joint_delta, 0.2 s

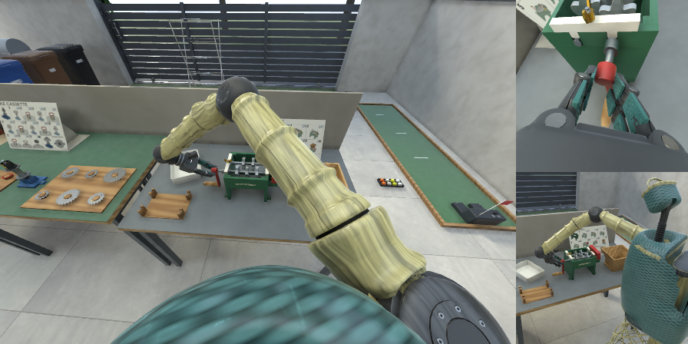R joints 105 -8 39 70 109 94 6, 801 2 154, -5 -75 -66, -85 38 -36, 29. Torso joints 702. Base. Head -19 46. Camera 127 -27 791, 66 -23 -72, -32 -95 0

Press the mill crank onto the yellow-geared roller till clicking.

R504507499512500497506471 B500500500
